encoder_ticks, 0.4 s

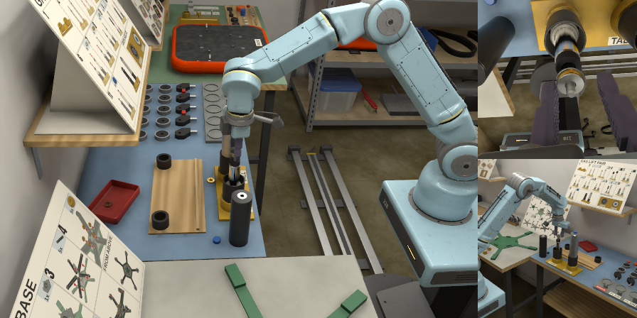R joints 19 37 22 87 -35 70 -20, 618 -44 200, 0 0 -100, 14 -99 0, 33. Torso joints 469. Camera 740 858 848, -11 -80 -59, -99 10 6
2261,2466,2302,3037,1654,2843,1824,33,469

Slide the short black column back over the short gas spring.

2242,2440,2304,3007,1648,2907,1809,33,469
